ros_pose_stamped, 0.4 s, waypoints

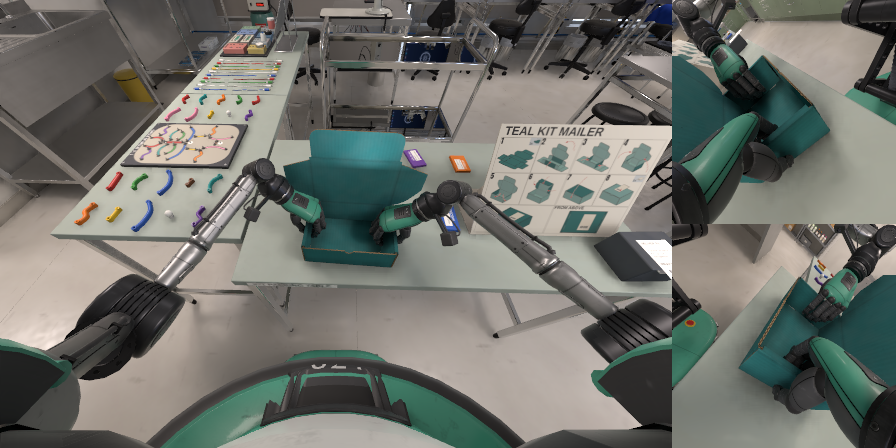R 433 -145 806, 1 -1 -100, 10 99 -1, 20, tips 15 30 123, 20 64 124, 4 65 123, -12 66 120, -28 68 109. L 464 77 806, 0 1 -100, 18 98 1, 3, tips 16 -39 123, 20 -58 124, 3 -57 124, -13 -56 122, -27 -56 109. Base. Head 0 50. Camera 107 0 1343, 59 0 -81, 0 -100 0
right_pose: {position: {x: 0.4330, y: -0.1451, z: 0.8057}, orientation: {x: 0.052, y: 0.999, z: -0.003, w: 0.005}}
right_gripper: {position: 0.0197}
right_thumb: {thumb_x: 0.0154, thumb_y: 0.0301, thumb_z: 0.1226}
right_index: {index_x: 0.0202, index_y: 0.0643, index_z: 0.1239}
right_middle: {middle_x: 0.0037, middle_y: 0.0653, middle_z: 0.1234}
right_ring: {ring_x: -0.0122, ring_y: 0.0660, ring_z: 0.1204}
right_little: {little_x: -0.0277, little_y: 0.0684, little_z: 0.1090}
left_pose: {position: {x: 0.4642, y: 0.0770, z: 0.8063}, orientation: {x: -0.092, y: -0.996, z: -0.005, w: 0.002}}
left_gripper: {position: 0.0032}
left_thumb: {thumb_x: 0.0157, thumb_y: -0.0393, thumb_z: 0.1232}
left_index: {index_x: 0.0203, index_y: -0.0579, index_z: 0.1243}
left_middle: {middle_x: 0.0034, middle_y: -0.0571, middle_z: 0.1239}
left_ring: {ring_x: -0.0128, ring_y: -0.0556, ring_z: 0.1222}
left_little: {little_x: -0.0274, little_y: -0.0558, little_z: 0.1088}
base: {forward: 0.0000, left: 0.0000, turn_left: 0.000}
head: {pan: -0.001, tilt: 0.873}

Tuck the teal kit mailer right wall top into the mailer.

right_pose: {position: {x: 0.4332, y: -0.1491, z: 0.8058}, orientation: {x: 0.052, y: 0.999, z: -0.002, w: 0.005}}
right_gripper: {position: 0.0000}
right_thumb: {thumb_x: 0.0193, thumb_y: 0.0635, thumb_z: 0.1093}
right_index: {index_x: 0.0203, index_y: 0.0439, index_z: 0.1173}
right_middle: {middle_x: 0.0048, middle_y: 0.0549, middle_z: 0.1212}
right_ring: {ring_x: -0.0122, ring_y: 0.0619, ring_z: 0.1205}
right_little: {little_x: -0.0277, little_y: 0.0620, little_z: 0.1090}
left_pose: {position: {x: 0.4640, y: 0.0746, z: 0.8060}, orientation: {x: -0.092, y: -0.996, z: -0.003, w: 0.003}}
left_gripper: {position: 0.0000}
left_thumb: {thumb_x: 0.0195, thumb_y: -0.0732, thumb_z: 0.1046}
left_index: {index_x: 0.0199, index_y: -0.0408, index_z: 0.1167}
left_middle: {middle_x: 0.0039, middle_y: -0.0511, middle_z: 0.1210}
left_ring: {ring_x: -0.0124, ring_y: -0.0517, ring_z: 0.1201}
left_little: {little_x: -0.0273, little_y: -0.0558, little_z: 0.1089}
base: {forward: 0.0000, left: 0.0001, turn_left: 0.000}
